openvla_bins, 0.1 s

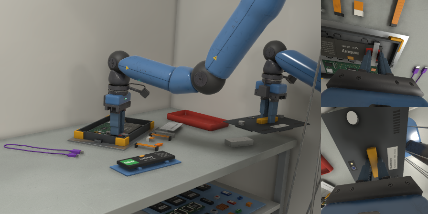R 359 38 1577, -6 97 22, 63 21 -75, 21. L -142 76 1541, -6 98 21, -35 18 -92, 23. Base. Camera 1317, 6 -97 -22

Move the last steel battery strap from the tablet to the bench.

128 128 128 128 128 128 0 128 129 127 130 128 128 0 128 128 128
